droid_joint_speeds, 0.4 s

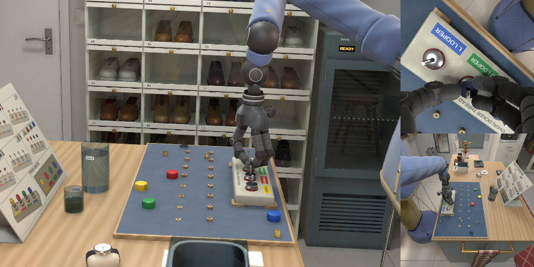R joints 121 40 -121 138 -67 9 54, 525 -185 60, -1 -1 -100, -63 78 0, 15, tips 0 -20 158, 15 17 160, -15 18 160. Torso joints 637. Camera 563 1376 610, 6 -96 -29, -100 -8 4

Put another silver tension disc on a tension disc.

[-0.01, 0.00, 0.00, 0.00, 0.00, -0.01, 0.00, 0.86, 0.000, -0.015, 0.001, 0.000, 0.014, 0.001, 0.000, 0.017, 0.004, 0.000]
